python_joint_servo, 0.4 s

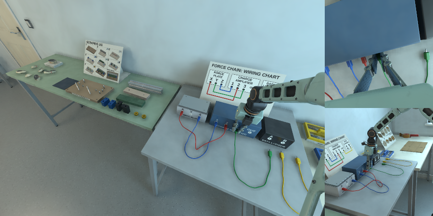R joints -7 44 18 88 -20 40 17, 605 200 918, 18 6 -98, 29 -96 0, 13. Torso joints 381. Base. Camera -20 190 1522, 54 48 -69, 67 -75 0
arm.servo_j([-0.126, 0.772, 0.311, 1.539, -0.351, 0.691, 0.295])
arm.gripper.move(0.013)
torso.move(0.381)
base.move(0.000, 0.000, 0.000)

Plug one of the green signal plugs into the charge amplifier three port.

arm.servo_j([-0.128, 0.767, 0.306, 1.549, -0.355, 0.667, 0.300])
arm.gripper.move(0.000)
